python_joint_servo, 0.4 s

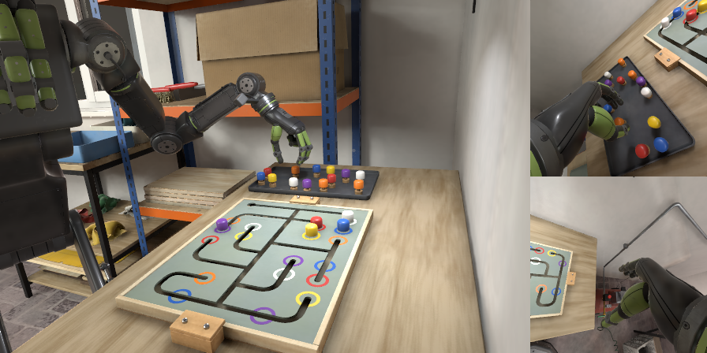R joints 98 15 -77 96 -117 97 -105, 511 10 312, 0 0 -100, 100 0 0, 96, tips 15 -12 123, 21 106 124, 4 106 125, -13 107 122, -28 104 102. L joints -25 29 61 113 47 -82 -8, 242 590 68, 0 0 -100, -89 -45 0, 39, tips 15 -20 124, 23 -74 125, 6 -74 125, -10 -40 66, -22 -39 59. Torso joints 387. Base. Camera 945 -40 329, -75 58 -31, 63 77 -8
right.servo_j([1.712, 0.269, -1.347, 1.667, -2.048, 1.685, -1.826])
right.gripper.move(0.096)
right.move_thumb(0.015, -0.012, 0.123)
right.move_index(0.021, 0.106, 0.124)
right.move_middle(0.004, 0.106, 0.125)
right.move_ring(-0.013, 0.107, 0.122)
right.move_little(-0.028, 0.104, 0.102)
left.servo_j([-0.438, 0.510, 1.069, 1.970, 0.825, -1.430, -0.144])
left.gripper.move(0.039)
left.move_thumb(0.015, -0.020, 0.124)
left.move_index(0.023, -0.074, 0.125)
left.move_middle(0.006, -0.074, 0.125)
left.move_ring(-0.010, -0.040, 0.066)
left.move_little(-0.022, -0.039, 0.059)
torso.move(0.387)
base.move(0.000, 0.000, 0.000)

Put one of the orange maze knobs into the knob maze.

right.servo_j([1.712, 0.270, -1.347, 1.668, -2.048, 1.685, -1.826])
left.servo_j([-0.448, 0.529, 1.105, 1.870, 0.859, -1.387, -0.225])
left.move_little(-0.021, -0.039, 0.058)
